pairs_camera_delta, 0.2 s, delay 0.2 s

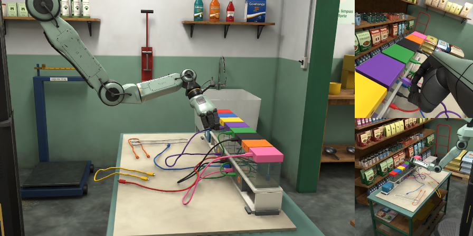R 161 53 1485, 32 92 23, 19 18 -97, 0, tips 21 45 129, 25 62 131, 9 54 75, -14 52 67. Base. Camera 595, 2 -97 -24

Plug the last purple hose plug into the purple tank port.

position x=+7 y=-1 z=+1 thumb thumb_x=+3 thumb_y=+16 thumb_z=-9 index index_x=+4 index_y=-15 index_z=-10 middle middle_x=+0 middle_y=+0 middle_z=+0 ring ring_x=+0 ring_y=+0 ring_z=+0 | base forward=+0 left=+0 turn_left=+0.0
